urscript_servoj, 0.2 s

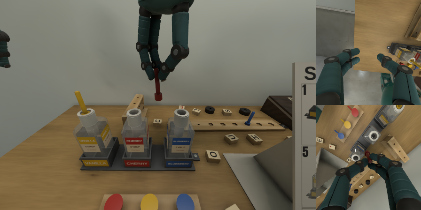R joints 116 43 -89 107 104 -73 42, 406 -4 242, 5 5 -100, 73 68 7, 0, tips 0 -7 145, 12 11 148, -12 6 146. L joints 99 90 -82 105 -75 86 -50, 440 367 259, 0 0 -100, 8 -100 0, 40, tips 0 29 145, 12 -28 147, -12 -28 146. Torso joints 471. Base. Head 0 30. Camera 198 0 287, 87 0 -50, 0 -100 0
servoj([2.0273, 0.7546, -1.5502, 1.8630, 1.8211, -1.2801, 0.7348]) # right
rq_move(255) # right
set_thumb([0.000, -0.007, 0.145]) # right
set_index([0.012, 0.011, 0.148]) # right
set_middle([-0.012, 0.006, 0.146]) # right
servoj([1.7192, 1.5696, -1.4358, 1.8250, -1.3177, 1.4967, -0.8772]) # left
rq_move(174) # left
set_thumb([0.000, 0.029, 0.145]) # left
set_index([0.012, -0.028, 0.147]) # left
set_middle([-0.012, -0.028, 0.146]) # left
set_torso([0.471])
set_base([0.000, 0.000, 0.0000])
set_head([-0.0001, 0.5193])

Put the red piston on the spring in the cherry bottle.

servoj([2.0429, 0.6454, -1.5388, 1.8062, 1.8243, -1.2797, 0.7909]) # right
set_thumb([0.000, -0.003, 0.144]) # right
set_index([0.012, 0.004, 0.145]) # right
servoj([1.7168, 1.5665, -1.4375, 1.8231, -1.3182, 1.4950, -0.8772]) # left
rq_move(173) # left
set_middle([-0.012, -0.029, 0.146]) # left
set_head([-0.0020, 0.5193])
